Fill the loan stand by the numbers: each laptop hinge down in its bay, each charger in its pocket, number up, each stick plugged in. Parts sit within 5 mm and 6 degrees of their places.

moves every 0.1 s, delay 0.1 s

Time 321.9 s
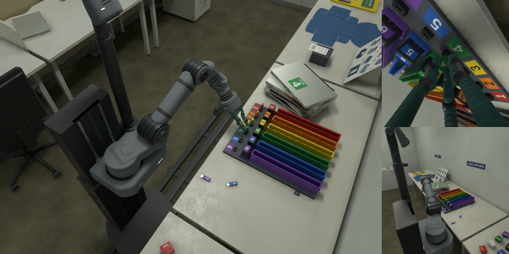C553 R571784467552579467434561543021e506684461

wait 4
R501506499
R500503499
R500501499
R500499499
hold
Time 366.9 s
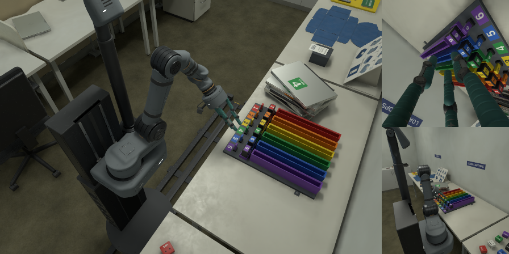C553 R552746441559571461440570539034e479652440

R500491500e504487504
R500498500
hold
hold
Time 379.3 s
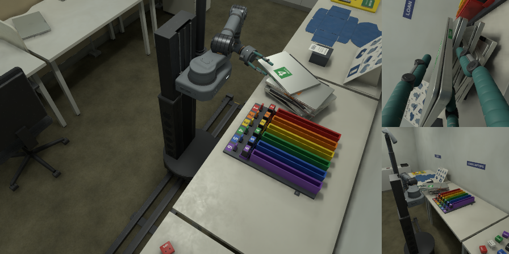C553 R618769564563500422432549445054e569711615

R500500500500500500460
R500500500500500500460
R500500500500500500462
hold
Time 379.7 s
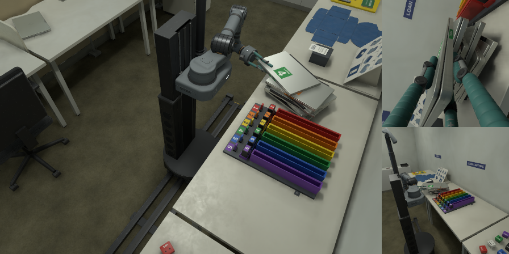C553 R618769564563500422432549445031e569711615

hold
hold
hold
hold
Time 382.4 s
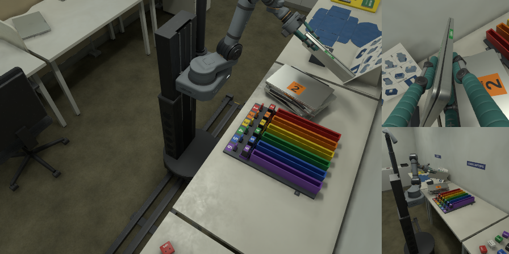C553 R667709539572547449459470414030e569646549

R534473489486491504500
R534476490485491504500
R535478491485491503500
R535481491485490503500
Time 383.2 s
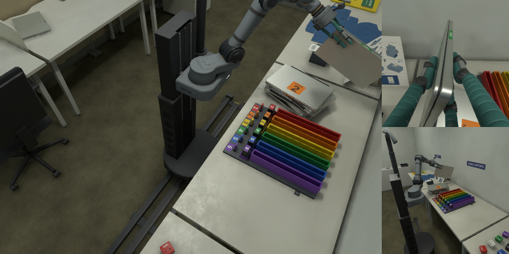C553 R695699530573546449493432427031e589654547

R526489496488492501500
R519489498491493499500
R509490500495496498500
hold
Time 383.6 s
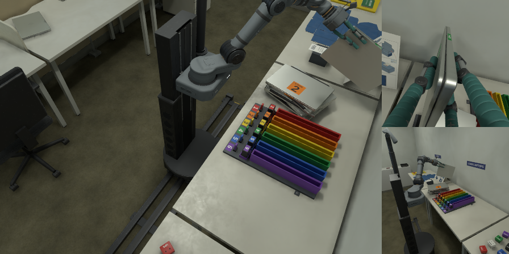C553 R706698527575544450505422438030e594657545

hold
hold
R499494501498500496500
hold
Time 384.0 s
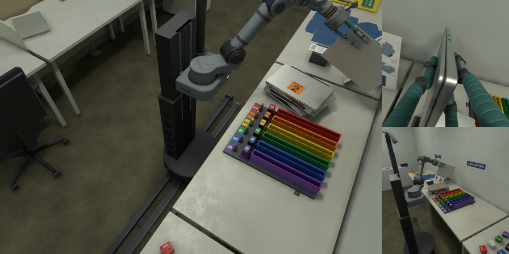C553 R706697528575544451504422438030e594657546

B500498500
B500492500
B500484500
B500475500
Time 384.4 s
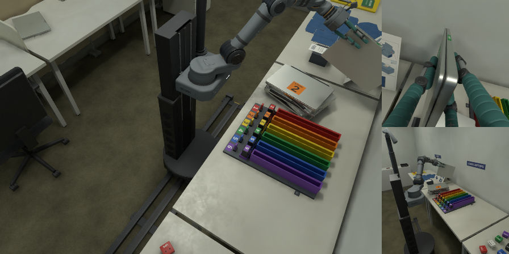C553 R705697526576543451504422438030e593657543

B500467500
B500460499
R497494500498500497500 B500453499
R497494499 B499447500
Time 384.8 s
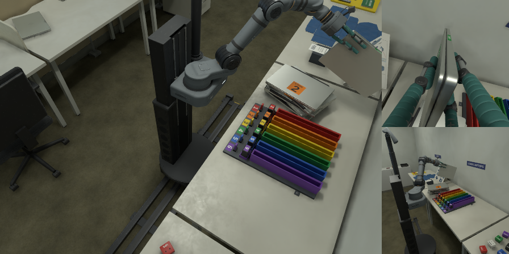C553 R697697513576543450504421438030e583657529

B499442500
R497494500499500497500 B500438500
B500434499
B500432499
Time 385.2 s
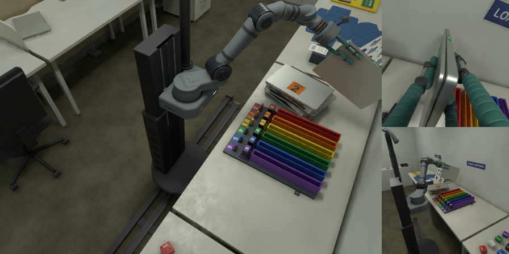C553 R681697488576542450503421438030e568657506

R498494500 B500431499
B500430500
B500431500
B499432500
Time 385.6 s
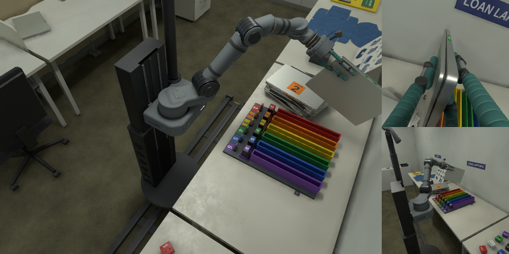C553 R666697465576542450503421438030e552657480

B500435499
B501438499
B500443500
B499449500
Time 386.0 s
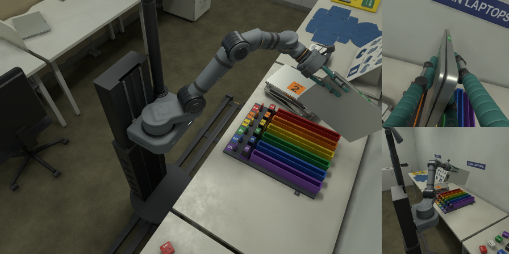C553 R649697438576542450503421438030e537657457

B500455500
B500462499
B500469499
B500477500
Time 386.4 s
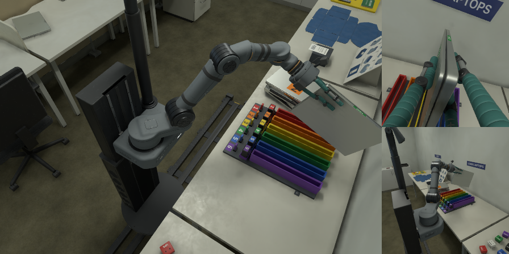C553 R640697423576542450503421438030e528657442

B500485500
hold
R500495502498500497500
hold
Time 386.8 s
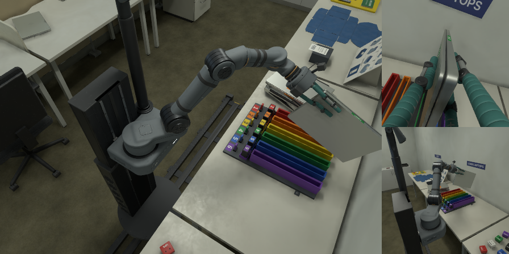C553 R638697420576542450503421438030e526657439

hold
hold
hold
hold
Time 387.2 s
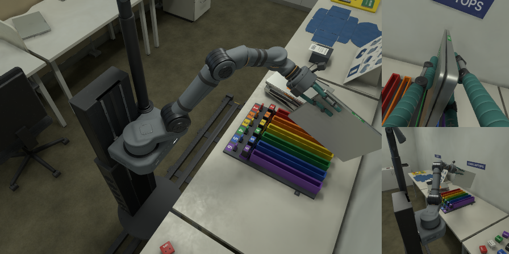C553 R638697420576541450502421439030e526657439

hold
hold
hold
R496501503
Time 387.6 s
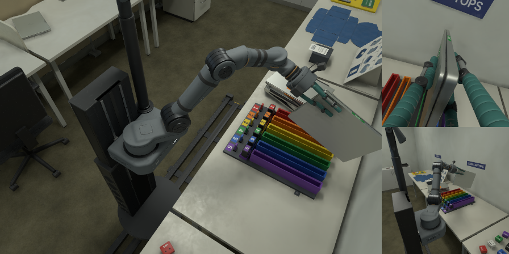C553 R638697420576541450502421439030e526657439

R494507506499499497500
R494517508
R496521506
R497520501499501499500
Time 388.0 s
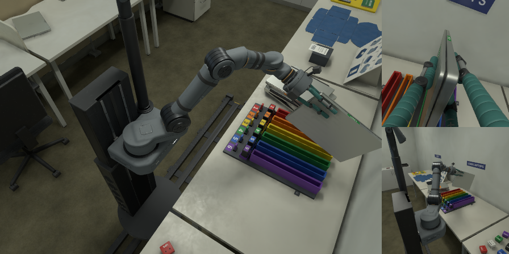C553 R636705423577541451502421438030e526658441

R499512500
R498503500
hold
hold
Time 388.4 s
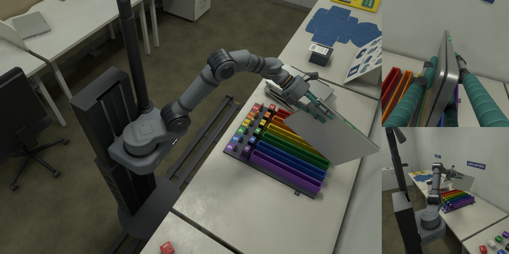C553 R636710423576542450503421438030e527659441

R498495500499500498500
hold
hold
R501503497
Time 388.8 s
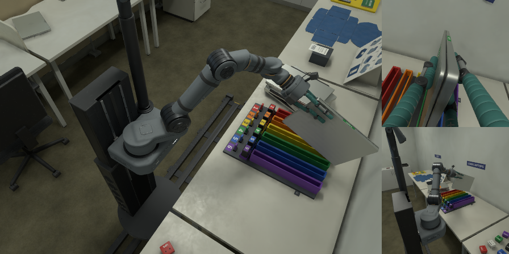C553 R636710423576542450503421438030e527659441

R502513496
R498517499498500498500
R491514505
R483510511
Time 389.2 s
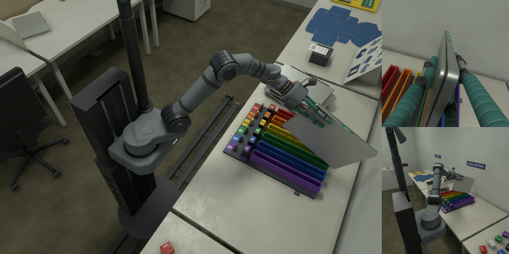C553 R636718422577540450501420439030e529661442

R477511515
R476513515
R478515513
R479516512
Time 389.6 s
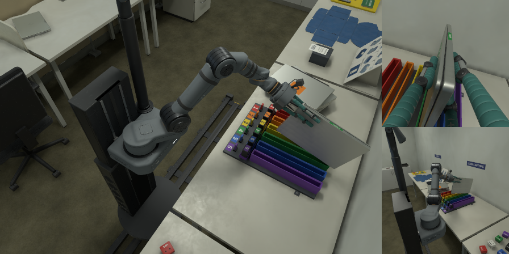C553 R627724428578538450500420440031e527660446

R479517512501500502500
R482517511
R485515509
R488513507
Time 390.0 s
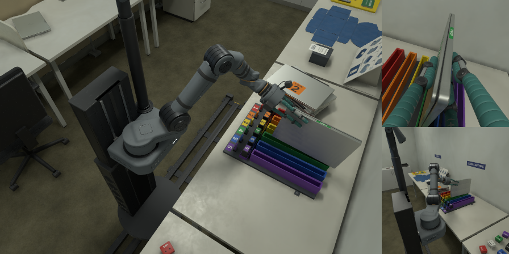C553 R620731433577539450501420440031e526661450

R489511506
R487509507
R485505508
R482501511
